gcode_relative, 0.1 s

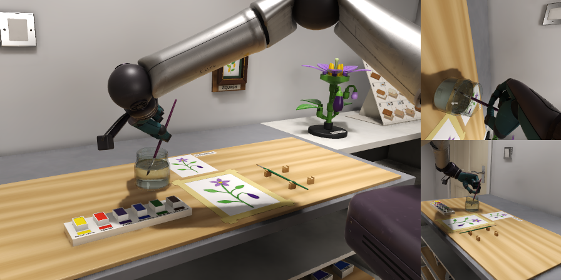R 522 403 115, 40 -65 -65, 86 50 2, 0, tips 17 37 106, 19 53 109, 7 44 65, -10 42 58, -21 40 53. Base. Camera -306 469 359, 94 -20 -28, -19 -98 4

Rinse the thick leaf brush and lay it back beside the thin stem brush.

G91 G1 X5.3 Y3.3 Z0.6 A0.0 B0.0 C0.0 S0.5
